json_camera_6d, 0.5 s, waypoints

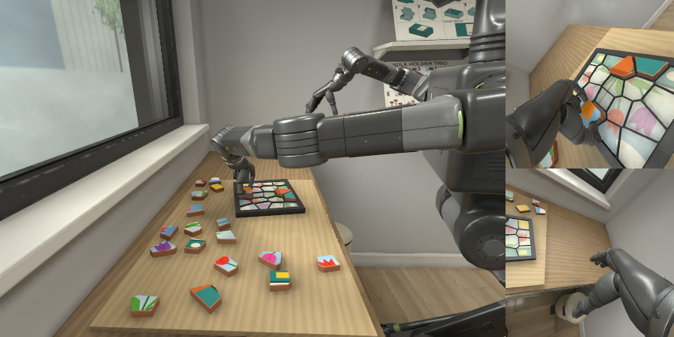R 267 -201 1057, 3 95 30, -81 -16 57, 96, tips 15 -12 123, 21 106 124, 4 106 125, -13 107 122, -28 104 102. L -20 78 913, 1 95 31, -34 30 -89, 29, tips 16 -17 107, 16 -76 108, 7 -45 63, -10 -42 56, -22 -41 51. Base. Camera 395, -3 -95 -31
{"right": {"position": [0.267, -0.201, 1.057], "rotation": [-0.591, 0.263, -0.763, -0.806, -0.157, 0.570], "gripper": 0.096, "thumb": [0.015, -0.012, 0.123], "index": [0.021, 0.106, 0.124], "middle": [0.004, 0.106, 0.125], "ring": [-0.013, 0.107, 0.122], "little": [-0.028, 0.104, 0.102]}, "left": {"position": [-0.020, 0.078, 0.913], "rotation": [0.939, 0.093, -0.330, -0.343, 0.295, -0.892], "gripper": 0.029, "thumb": [0.016, -0.017, 0.107], "index": [0.016, -0.076, 0.108], "middle": [0.007, -0.045, 0.063], "ring": [-0.010, -0.042, 0.056], "little": [-0.022, -0.041, 0.051]}, "base": [0.000, 0.000, 0.000]}

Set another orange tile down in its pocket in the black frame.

{"right": {"position": [0.267, -0.201, 1.057], "rotation": [-0.591, 0.263, -0.763, -0.806, -0.157, 0.570], "gripper": 0.096, "thumb": [0.015, -0.012, 0.123], "index": [0.021, 0.106, 0.124], "middle": [0.004, 0.106, 0.125], "ring": [-0.013, 0.107, 0.122], "little": [-0.028, 0.104, 0.102]}, "left": {"position": [-0.019, 0.086, 0.916], "rotation": [0.940, 0.092, -0.329, -0.341, 0.295, -0.893], "gripper": 0.013, "thumb": [0.016, -0.022, 0.105], "index": [0.017, -0.069, 0.106], "middle": [0.007, -0.045, 0.063], "ring": [-0.011, -0.042, 0.057], "little": [-0.022, -0.041, 0.051]}, "base": [0.000, 0.000, 0.000]}
